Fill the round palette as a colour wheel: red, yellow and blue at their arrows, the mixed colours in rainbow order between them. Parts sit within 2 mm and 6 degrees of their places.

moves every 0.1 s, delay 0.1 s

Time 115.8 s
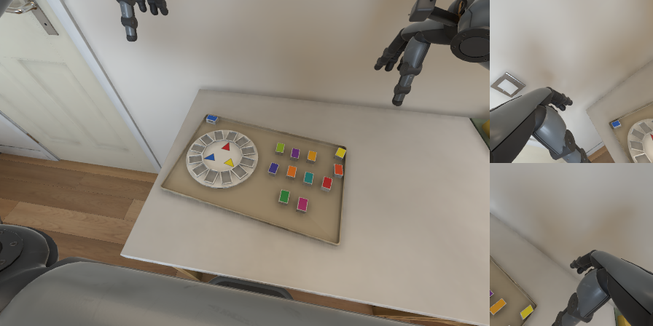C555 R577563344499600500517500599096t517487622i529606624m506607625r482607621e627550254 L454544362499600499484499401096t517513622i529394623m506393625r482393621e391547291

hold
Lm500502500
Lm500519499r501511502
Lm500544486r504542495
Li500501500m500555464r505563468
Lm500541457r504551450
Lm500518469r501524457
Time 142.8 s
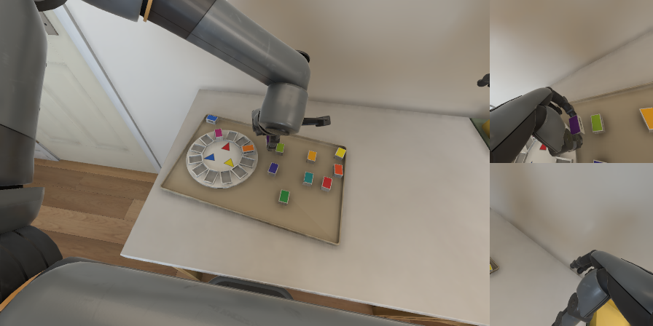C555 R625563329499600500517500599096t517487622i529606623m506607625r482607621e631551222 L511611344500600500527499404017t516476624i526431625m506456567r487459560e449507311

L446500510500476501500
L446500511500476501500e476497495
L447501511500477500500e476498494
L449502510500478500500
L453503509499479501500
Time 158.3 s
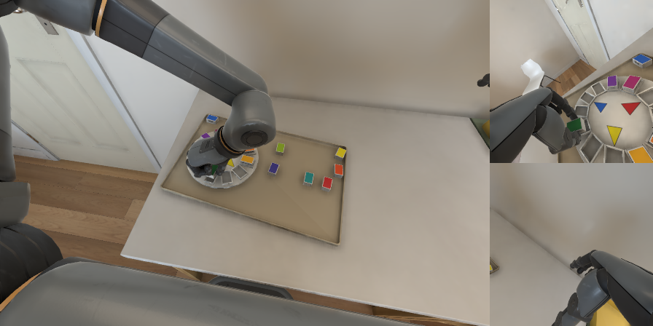C555 R625562329499600500517500599096t517487622i529606623m506607625r482607621e631551222 L478612319501600499599499487008t516471623i525438625m506456568r487459560e437509311

Lt502495499m500500499r500499499
hold
hold
L500502499501497500500
L500505498500494500500
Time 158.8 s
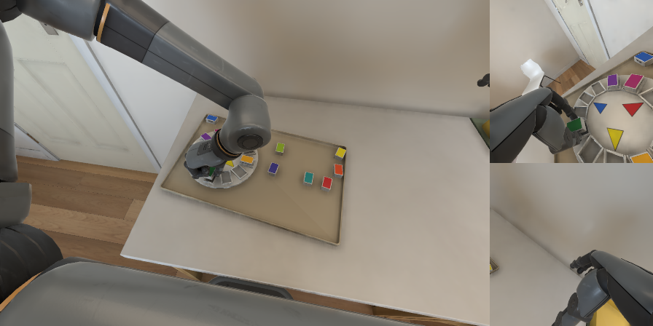C555 R625562329499600500517500599096t517487622i529606623m506607625r482607621e631551222 L478614319500600499599500488008t517471623i525438625m506456567r487458559e438510311

L500506499
L500505500500499500500
L500505500
L500505500t501496499i500504499
L500503500t500499500i500501500
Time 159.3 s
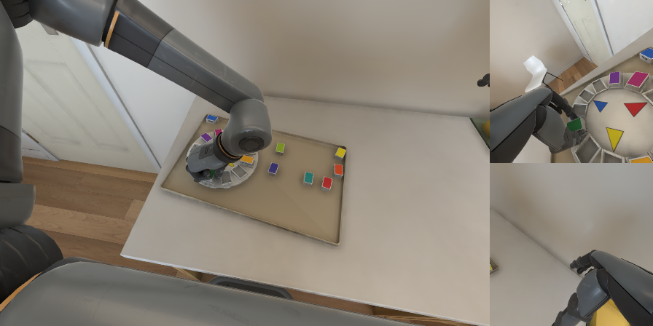C555 R625562329499600500517500599096t517487622i529606623m506607625r482607621e631551222 L478617319500600499600500493008t517471623i525438625m506456567r487458559e439512313

Lt500501500i500499500
Lt500501500i500498500
Lt500502500i500498500
Lt500503500i500497500
Lt500506500i500493500m500500501r500500501
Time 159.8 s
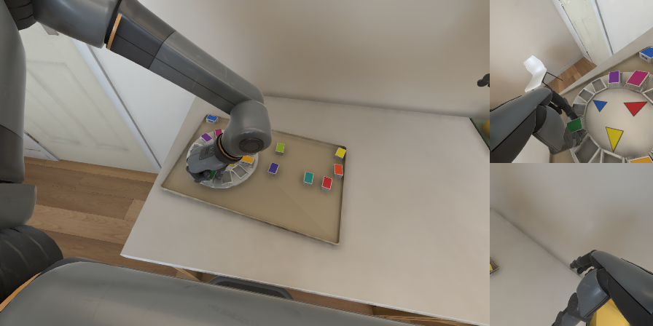C555 R625563329499600500517500599096t517487622i529606623m506607625r482607621e631551222 L478618319500600500600500493011t517473623i525436625m506456567r487458559e439512313

Lt500508500i501492500m500500504r500501504
Lt500508500i501491500m500500505r500501505
Lt500509501i501491501m500500505r500501505
L500500501t500511501i501489501m500500504
L500492501t500512501i501489501r500500502
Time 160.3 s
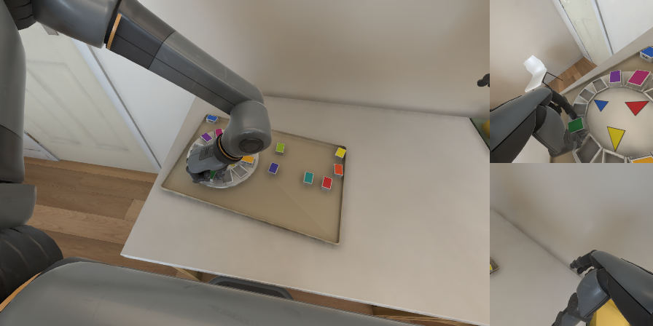C555 R625562329499600500517500599096t517487622i529606623m506607625r482607621e631551222 L478617319500600499600500493016t517476623i525432624m506456573r487460565e439512313

L502485501500501500500t500514501i501487501e498489494
L510483501500505500500t500506500i501494500r500500501
L520485501500510500500t500498500i500501500
L535489501500517500500i500504500
L548494503500524501500t500496500
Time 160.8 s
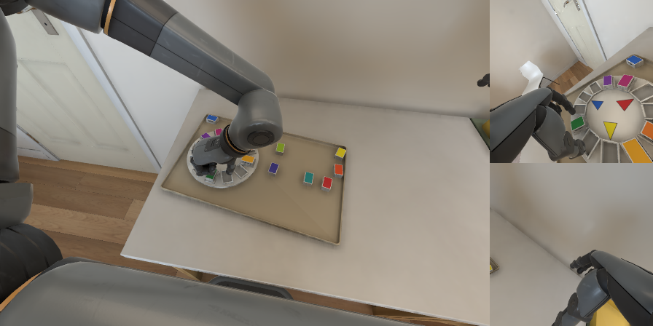C555 R625562329499600500517500599096t517487622i529606623m506607625r482607621e631551222 L487610320500600499597500477029t517485624i526422625m506456575r487460566e444508311

L556498503500529501500
L559499503500531500500e542500498
L560500503501531499500
L560500503501531499500
L560500503500532499500
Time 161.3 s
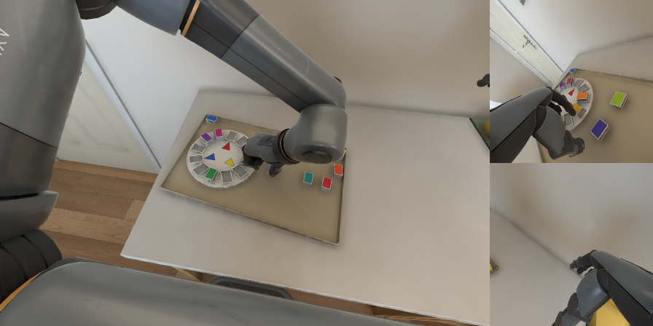C555 R625563329499600500517500599096t517487622i529606623m506607625r482607621e631551222 L518610322499600500570500428027t517483624i526424625m506456575r487460567e467510310

L560499504500532499500
L560499504501531499500
L559500504501531499500
L557503504500530499500
L552506504500527499500
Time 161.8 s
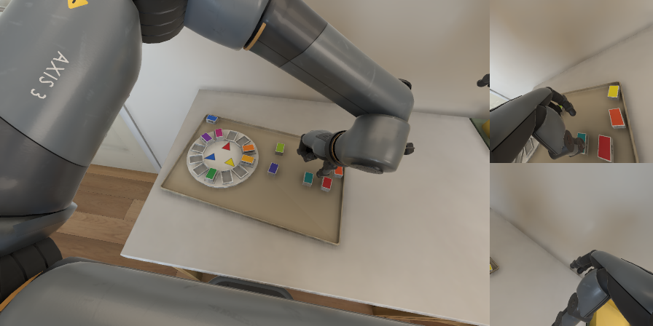C555 R625563329499600500517500599096t517487622i529606623m506607625r482607621e630551222 L551610324499600499519500402027t517483624i526424625m506456575r487460567e481515308

L539508504501521499500
L526508503501514499500
L513505501500507499500
L503502501
hold
